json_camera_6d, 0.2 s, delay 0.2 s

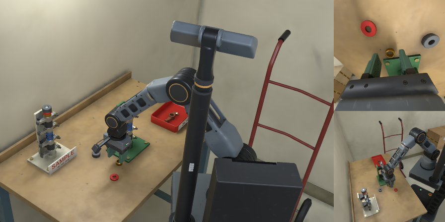R -195 176 1684, -7 81 59, -83 -37 42, 46. Base. Camera 1202, 8 -80 -59
{"arm": {"position": [-0.195, 0.176, 1.684], "rotation": [-0.556, 0.456, -0.695, -0.828, -0.375, 0.417], "gripper": 0.046}, "base": [0.000, 0.000, 0.000]}

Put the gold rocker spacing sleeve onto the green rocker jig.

{"arm": {"position": [-0.196, 0.185, 1.690], "rotation": [-0.557, 0.456, -0.694, -0.827, -0.381, 0.413], "gripper": 0.046}, "base": [0.000, 0.000, 0.000]}
